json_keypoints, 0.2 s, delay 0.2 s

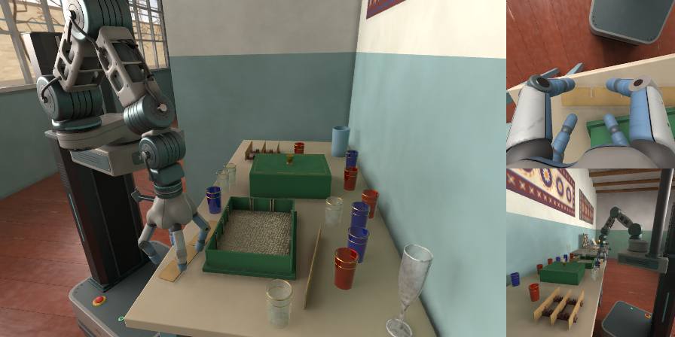R 463 -155 35, 0 0 -100, 53 84 -1, 80, tips 0 -49 158, 49 0 158, 0 50 158, -50 0 158. Base. Camera 933 -508 481, -52 76 -39, 83 56 -2
{"arm": {"points": [463.8, -155.0, 155.1, 436.5, -197.9, 35.4, 490.3, -113.0, 34.8], "thumb": [0.0, -49.5, 157.6], "index": [49.3, 0.0, 157.5], "middle": [0.0, 50.0, 157.9], "ring": [-49.7, 0.0, 157.5]}, "base": [0.0, 0.0, 0.000]}

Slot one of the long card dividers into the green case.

{"arm": {"points": [464.2, -154.2, 138.6, 436.9, -197.1, 18.8, 490.6, -112.2, 18.4], "thumb": [0.0, -49.7, 157.6], "index": [49.8, 0.0, 157.3], "middle": [0.0, 50.7, 157.8], "ring": [-49.8, 0.0, 157.5]}}
